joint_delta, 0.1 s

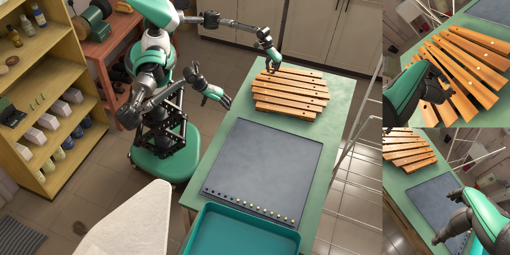R joints 106 110 -67 130 -85 82 -158, 346 -398 271, 0 0 -100, 100 0 0, 96, tips 15 -12 123, 21 106 124, 4 106 125, -12 107 122, -28 104 102. L joints 84 18 -72 56 81 -60 3, 658 24 91, -13 -14 -98, -83 56 3, 1, tips 15 -34 124, 16 -58 125, 6 -44 71, -10 -41 62, -21 -39 56. Torso joints 262. Base. Camera 355 -1498 1449, -7 63 -77, 100 4 -6

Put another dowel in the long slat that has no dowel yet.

Rt500500500i500500500m500500500r500500500l500500500 L494500502490505500481499t500498500i500503499m500500500r500500500l500500500 B500500500
